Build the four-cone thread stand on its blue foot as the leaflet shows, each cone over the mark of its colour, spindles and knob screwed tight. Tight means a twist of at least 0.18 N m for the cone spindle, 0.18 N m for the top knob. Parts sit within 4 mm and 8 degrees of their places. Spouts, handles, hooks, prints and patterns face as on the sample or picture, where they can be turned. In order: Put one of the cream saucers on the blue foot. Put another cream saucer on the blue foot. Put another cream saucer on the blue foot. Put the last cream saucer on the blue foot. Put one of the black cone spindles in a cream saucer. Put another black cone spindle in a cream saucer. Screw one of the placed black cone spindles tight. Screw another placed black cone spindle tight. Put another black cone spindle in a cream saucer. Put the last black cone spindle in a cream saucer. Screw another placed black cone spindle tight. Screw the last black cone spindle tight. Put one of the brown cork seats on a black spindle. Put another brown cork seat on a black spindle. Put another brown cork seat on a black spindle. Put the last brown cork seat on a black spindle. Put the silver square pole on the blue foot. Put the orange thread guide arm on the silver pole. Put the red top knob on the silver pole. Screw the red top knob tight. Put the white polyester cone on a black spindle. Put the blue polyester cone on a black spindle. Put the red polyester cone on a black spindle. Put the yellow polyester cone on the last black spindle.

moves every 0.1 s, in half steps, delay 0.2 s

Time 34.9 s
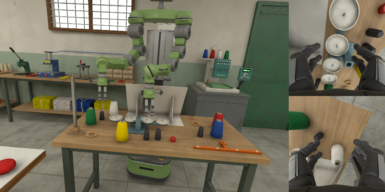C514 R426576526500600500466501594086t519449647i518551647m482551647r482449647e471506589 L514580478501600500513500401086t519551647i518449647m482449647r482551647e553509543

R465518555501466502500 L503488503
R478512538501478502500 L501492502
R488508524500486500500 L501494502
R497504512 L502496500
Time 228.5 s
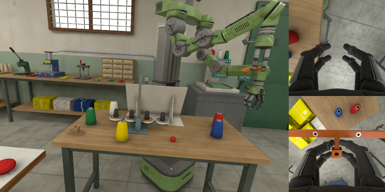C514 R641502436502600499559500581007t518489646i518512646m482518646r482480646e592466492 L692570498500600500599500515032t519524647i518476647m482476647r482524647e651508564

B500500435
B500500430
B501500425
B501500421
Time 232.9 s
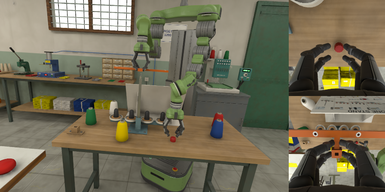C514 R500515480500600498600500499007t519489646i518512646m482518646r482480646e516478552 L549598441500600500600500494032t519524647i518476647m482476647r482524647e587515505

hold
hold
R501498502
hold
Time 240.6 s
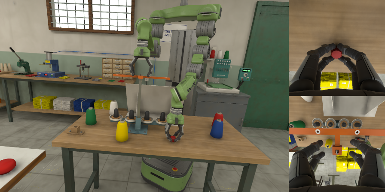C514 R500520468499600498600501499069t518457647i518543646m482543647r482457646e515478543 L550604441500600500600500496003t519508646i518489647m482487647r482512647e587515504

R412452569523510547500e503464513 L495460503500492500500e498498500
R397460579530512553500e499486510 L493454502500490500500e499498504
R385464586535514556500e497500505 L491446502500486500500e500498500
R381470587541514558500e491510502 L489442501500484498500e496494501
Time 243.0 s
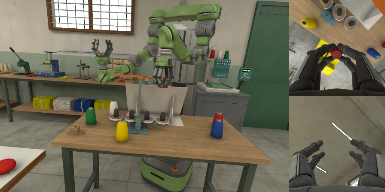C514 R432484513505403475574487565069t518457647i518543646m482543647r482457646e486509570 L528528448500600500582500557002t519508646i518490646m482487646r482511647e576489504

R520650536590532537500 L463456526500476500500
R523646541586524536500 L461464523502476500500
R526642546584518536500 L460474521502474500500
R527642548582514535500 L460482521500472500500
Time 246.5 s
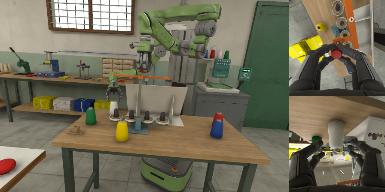C514 R448581540517559421598500521069t518457647i518543646m482543647r482457646e510518593 L503515463500600500539500592002t519508646i518490646m482487646r482511647e561479506

L489500510
hold
L501498502502500500500
L504498501
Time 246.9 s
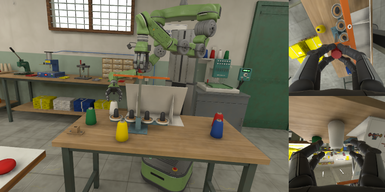C514 R447581540517559421598500521069t518457647i518543646m482543647r482457646e510518593 L500515465500600500538500592002t519508646i518490646m482487646r482511647e560479507

hold
hold
Re498502500 L504502501e502494500
L504504501
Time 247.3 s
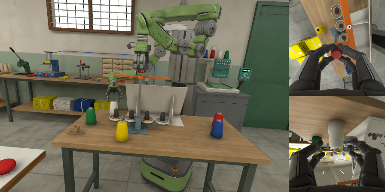C514 R448581540517559421598500521069t518457647i518543646m482543647r482457646e510518593 L500515465500600501538499592002t519508646i518490646m482487646r482511647e559479507

L504508501
L504510501
L504510501
L504510501
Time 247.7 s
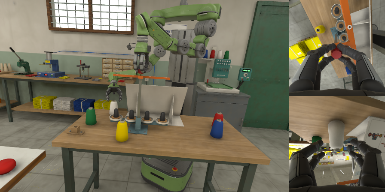C514 R448581540517559421598500521069t518457647i518543646m482543647r482457646e510518593 L500517465500600501538499592002t519508646i518490646m482487646r482511647e560479507

L504510501
L504508501
hold
hold
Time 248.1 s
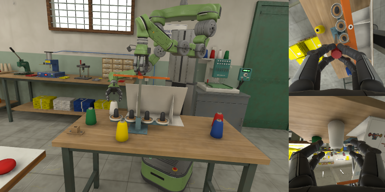C514 R448581540517559421598500521069t518457647i518543646m482543647r482457646e510518593 L500519465500600501538499592002t519508646i518490646m482487646r482511647e560481507

Lt499493497i500512495m500512496r500488495
L504502501500508500500t499492496i500513494m500513495r500486494
Re498502500 L504502501500544500500e501486502
L503502503500584500500
L503502503500606500500
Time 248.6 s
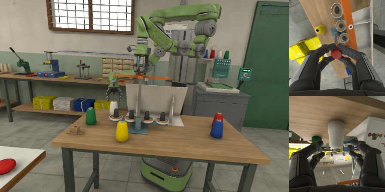C514 R448581540517559421598500521069t518457647i518543646m482543647r482457646e510518593 L500519465500600500540500592002t519507646i518490646m482488646r482511646e560481507

L503500503500610500500
L504500501500612500500
L502500500502612500500
Re498502500 L502500500502610500500e504474501
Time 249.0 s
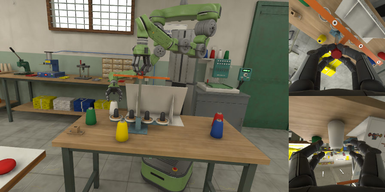C514 R448581540517559421598500521069t518457647i518543646m482543647r482457646e510518593 L500519465501600500592500539001t519507646i518490646m482488646r482511646e561476508

L504500501500610500500
L504500501500610500500
L503500503500610500500e500498500
L503500503502610500500
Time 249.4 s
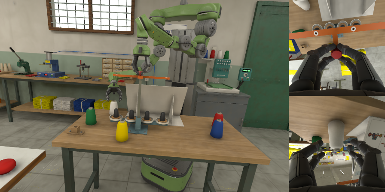C514 R448581540517559421598500521069t518457647i518543646m482543647r482457646e510519593 L500519465501600500593499462001t519507646i518490646m482488646r482511646e562471509

L504500501502610500500e499504498
L504500501500610500500
Re500502500 L503500503500610500500e498502500
Re498496500 L503500503500610500500e497504497
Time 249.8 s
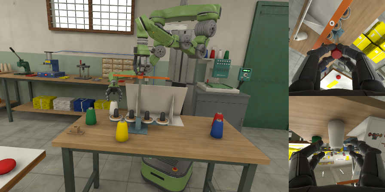C514 R448581540517559421598500521069t518457647i518543646m482543647r482457646e511520593 L500519465500600500539500408001t519507646i518490646m482488646r482511646e562471509

L503500503500610500500
Re492484500 L503500503500610500500e499502498
L503500503500610500500e495508497
L503500503502610500500
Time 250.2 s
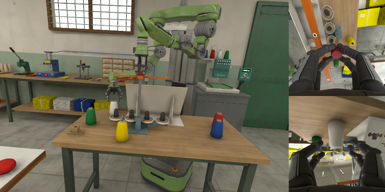C514 R448581540517559421598500521069t518457647i518543646m482543647r482457646e510519593 L500519465500600500463500407001t519507646i518490646m482488646r482511646e562471509

L503500503502610500500e500496498
L503500503500610500500e500498500
L503500503500610502500e498502500
L503500503500610500500e500502500
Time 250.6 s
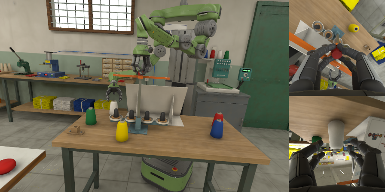C514 R448581540517559421598500521069t518457647i518543646m482543647r482457646e510518593 L500519465500600501413501451001t519507646i518490646m482488646r482511646e562471509

L503500503500610500500e500502498
L503500503500610500500e499500498
L503500503502610500500e500500498
L505500503502610500500e499500498
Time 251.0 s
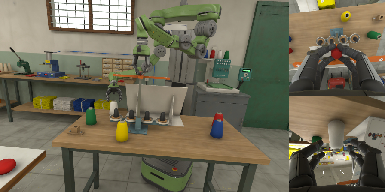C514 R448581540517559421598500521069t518457647i518543646m482543647r482457646e510519593 L500519465500600500407500536001t519507646i518490646m482488646r482511646e562471509

L506500501500602500500e500502498
L504500501500566500500
L503500503500528500500
hold
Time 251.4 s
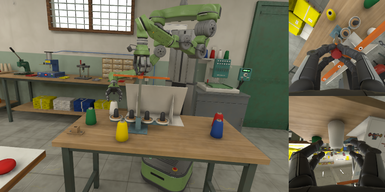C514 R448581540517559421598500521069t518457647i518543646m482543647r482457646e510519593 L500519465501600500449500586001t519507646i518490646m482488646r482511646e562471509

hold
Lt499493497i500512495r500487494
L504500501500498500500t499498499i500507497m500507497r500492497
Lt499508500i500496499m500498499r500503499
L503500503500496500500t499514501i500489501m500491500r500510500
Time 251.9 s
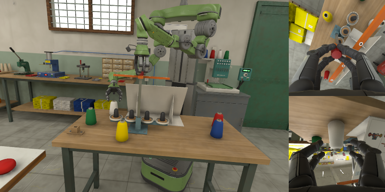C514 R448581540517559421598500521069t518457647i518543646m482543647r482457646e510519593 L500519465501600500460500592001t519507646i518490646m482488646r482511646e562471509

Lt499514501i500488501m500490501r500511500
L506498501500490502500t500510501i500488501m500491501r500510501
L504498499500454502500t500503500i500494500r500504500
L504498499500414500500i500499500m500499500r500501500
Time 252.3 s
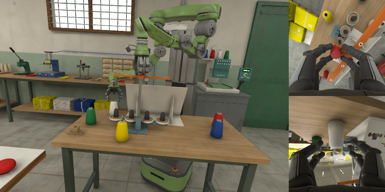C514 R448581540517559421598500521069t518457647i518543646m482543647r482457646e510519593 L500519466501600500458500591024t518521646i518480646m482480646r482520646e562471509

L502496500500394500500
R502498500 L504498501500388500500
L504500501500388500500m500501500
L504498501500388500500
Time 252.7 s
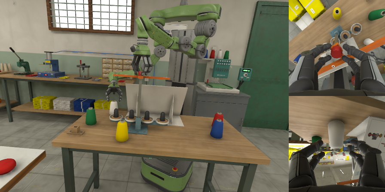C514 R448581540517559421598500521069t518457647i518543646m482543647r482457646e510519593 L500519465500600500410500543029t518522646i518477646m482477647r482522646e562475508

L502498500500388500500
L504498501500388500500e495506497
Re496496499 L504500501500388500500e500494500
L504498501500388500500
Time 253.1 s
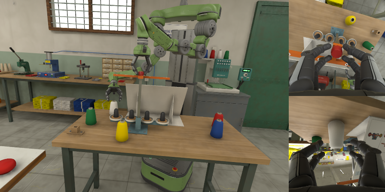C514 R448581540517559421598500521069t518457647i518543646m482543647r482457646e510518593 L500519465500600500406500465029t518522646i518478646m482478647r482522646e561479508

Re500504500 L504500501500388498500e496500499
L502498500500386500500e496498499
L504500501500386500500e496498499
L504498501500388500500e496502499
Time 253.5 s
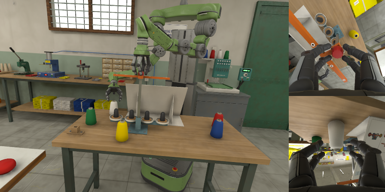C514 R448581540517559421598500521069t518457647i518543646m482543647r482457646e510518593 L500519465500600501460501408029t518522646i518478646m482478647r482522646e561478508

Re496494499 L504498501500388500500e498498500
L504498501500388500500e496498499
Re496498499 L504498501500388500500e498496500
L504500501500388500500
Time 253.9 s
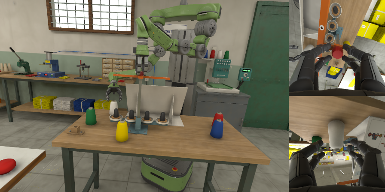C514 R447581540517559421598500521069t518457647i518543646m482543647r482457646e510518593 L500519465500600500537500407029t518522646i518478646m482478647r482522646e561478508

L502498500500388500500
L502498500500388500500
L504498501500386500500
L504498501500388500500
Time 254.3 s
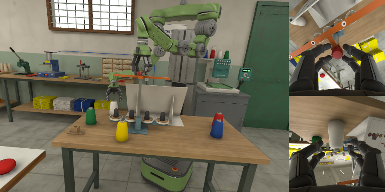C514 R448581540517559421598500521069t518457647i518543646m482543647r482457646e510518593 L500519465500600500588500453029t518522646i518478646m482478647r482522646e561480508

L504498501500388500500
L504500501500388500500
L504500501500388500500
L504498501500388500500
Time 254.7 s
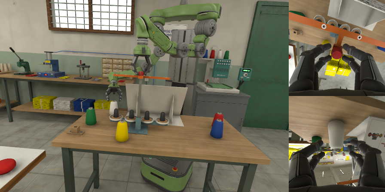C514 R448581540517559421598500521069t518457647i518543646m482543647r482457646e510518593 L500519465500600500592500540029t518522646i518478646m482478647r482522646e559484507

L504498501500388500500
L504498501500396500500
L504498501500432500500
hold
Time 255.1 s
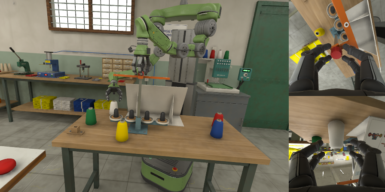C514 R448581540517559421598500521069t518457647i518543646m482543647r482457646e510518593 L500519465501600500537499593029t518522646i518478646m482478647r482522646e559484507

hold
L504498501500500502500
hold
L504498501500500500500
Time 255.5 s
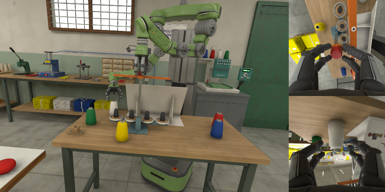C514 R448581540517559421598500521069t518457647i518543646m482543647r482457646e510518593 L500519465500600500526500597029t518522646i518478646m482478647r482522646e559484507

hold
hold
Lt500498500i500502500m500503500r500498500
L502498500t500495500i500505500m500505500r500496500
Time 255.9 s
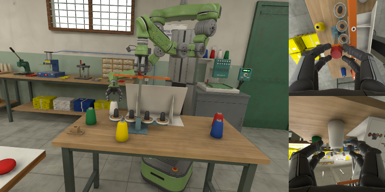C514 R448581540517559421598500521069t518457647i518543646m482543647r482457646e510518593 L500519465500600500526500597029t518522646i518478646m482478647r482522646e559484507

L502498500500502500500r500496500e499494498
Re496496499 Lt500496500i500505500m500505500r500496500e500492500
L504500499t500496500i500505500m500505500r500496500
L504500499500508500500t500496500i500505500m500505500r500496500
L504498501500546500500t500496500i500505500m500505500r500496500
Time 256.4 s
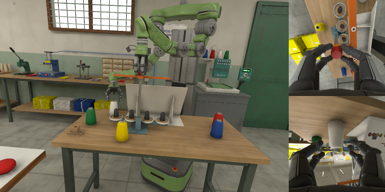C514 R448581540517559421598500521069t518457647i518543646m482543647r482457646e510518593 L500519465501600500527499596018t518517646i518483646m482483647r482518646e559483507

L502498500500586502500t500496500i500505500m500505500r500496500
L504500501500608502500t500501500i500502500m500500499r500496500
L504500501500612500500t500501500i500500499m500499500r500495500
L503500503500612500500t500497499i500505498m500506498r500496499
